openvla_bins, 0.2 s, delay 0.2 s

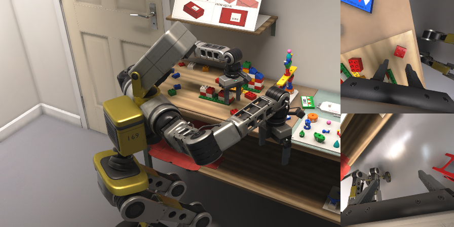R 343 125 1425, 8 83 55, 45 46 -76, 110. L 272 -61 1871, 7 83 55, -90 30 -33, 46. Base. Camera 1074, -8 -83 -55

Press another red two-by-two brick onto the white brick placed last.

128 128 128 128 128 128 255 129 133 129 128 130 128 108 128 128 128
